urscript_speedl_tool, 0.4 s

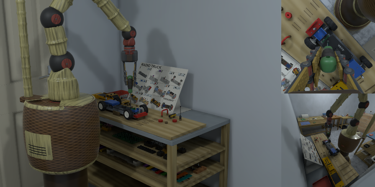R -67 470 2142, 0 100 0, -100 0 -2, 31. Camera 697, 0 25 97, 100 1 0

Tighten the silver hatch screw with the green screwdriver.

speedl(in_tool([0.000, 0.000, -0.003, 0.00, 0.02, -0.23]), a=5)
rq_move(254)
